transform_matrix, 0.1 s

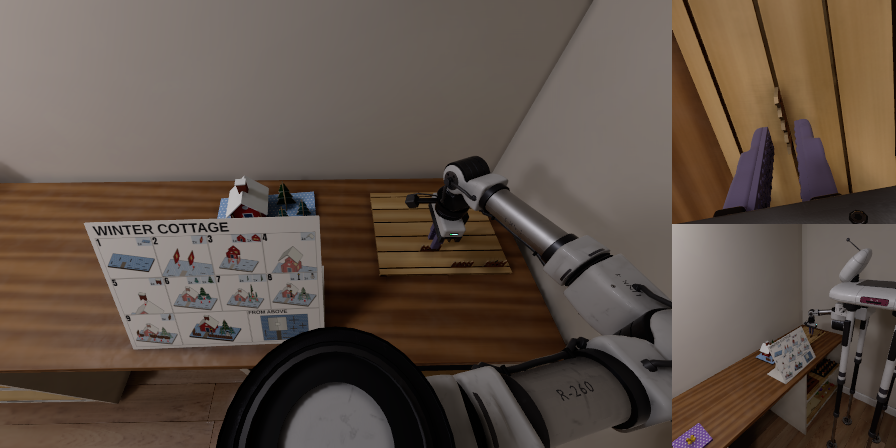R 650 -253 63, 0 0 -100, 100 2 0, 18. Base. Head 0 53. Camera 244 0 665, 61 0 -80, 0 -100 0
matrix: -0.017 1.000 0.001 0.650 1.000 0.017 -0.003 -0.253 -0.003 0.000 -1.000 0.063; gripper: 0.018
base: 0.000 0.000 0.000
head: -0.001 0.920

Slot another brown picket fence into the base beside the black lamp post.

matrix: -0.017 1.000 0.001 0.650 1.000 0.017 -0.002 -0.253 -0.002 0.001 -1.000 0.046
